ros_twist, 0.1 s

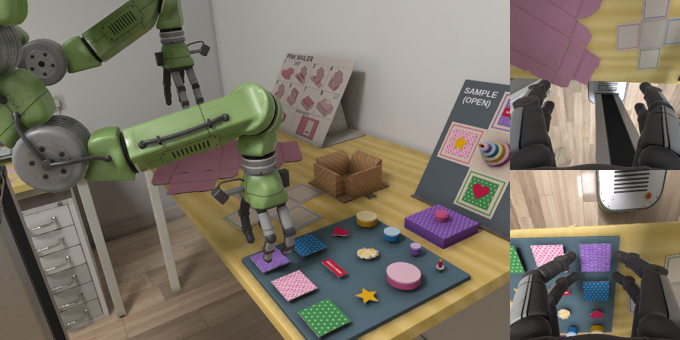R 342 -265 59, 0 0 -100, 4 100 0, 53, tips 18 -35 147, 18 35 147, -18 35 147, -18 -35 147. L 357 152 249, 0 0 -100, 0 -100 0, 126, tips 18 74 147, 18 -74 147, -18 -74 147, -18 74 147. Base. Camera 58 -827 476, 40 83 -39, 87 -48 -10

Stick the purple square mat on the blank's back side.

right_twist: {linear: {x: 0.000, y: -0.004, z: -0.004}, angular: {x: 0.00, y: 0.00, z: 0.00}}
right_gripper: {position: 0.054}
right_thumb: {thumb_x: 0.000, thumb_y: 0.000, thumb_z: 0.000}
right_index: {index_x: 0.000, index_y: 0.000, index_z: 0.000}
right_middle: {middle_x: 0.000, middle_y: 0.000, middle_z: 0.000}
right_ring: {ring_x: 0.000, ring_y: 0.000, ring_z: 0.000}
left_twist: {linear: {x: 0.000, y: 0.000, z: 0.000}, angular: {x: 0.00, y: 0.00, z: 0.00}}
left_gripper: {position: 0.126}
left_thumb: {thumb_x: 0.000, thumb_y: 0.000, thumb_z: 0.000}
left_index: {index_x: 0.000, index_y: 0.000, index_z: 0.000}
left_middle: {middle_x: 0.000, middle_y: 0.000, middle_z: 0.000}
left_ring: {ring_x: 0.000, ring_y: 0.000, ring_z: 0.000}
cmd_vel: {linear: {x: 0.000, y: 0.000}, angular: {z: 0.00}}
